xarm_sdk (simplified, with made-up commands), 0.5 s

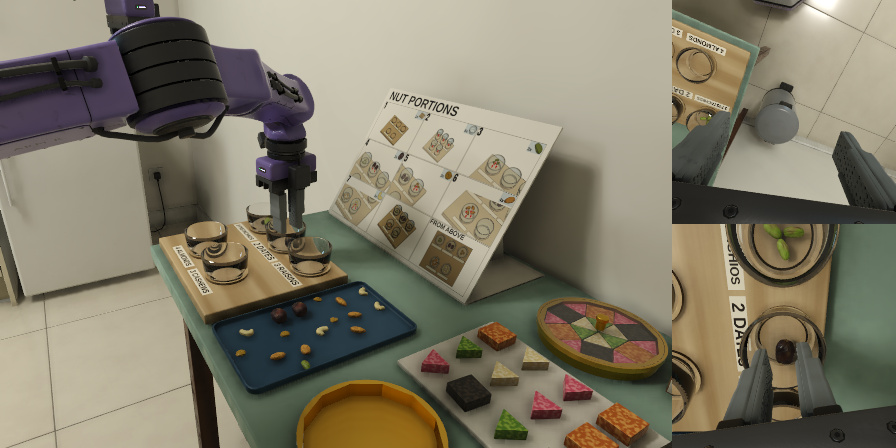R 615 -160 67, 1 0 -100, 100 -3 1, 25. L 492 109 303, 0 0 -100, 0 100 0, 94. Base. Camera 138 -781 413, 63 66 -41, 73 -68 3
right.set_servo_cartesian([615.3, -160.1, 66.8, 179.6, 0.0, 88.5])
right.set_gripper_position(222)
left.set_servo_cartesian([491.8, 108.9, 303.0, 180.0, 0.0, -180.0])
left.set_gripper_position(850)
base.move(0.0, 0.0, 0.0)

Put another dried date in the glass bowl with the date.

right.set_servo_cartesian([561.2, -252.8, 93.5, 180.0, 0.1, 105.8])
right.set_gripper_position(367)
left.set_servo_cartesian([491.6, 109.0, 303.1, 180.0, 0.0, -180.0])
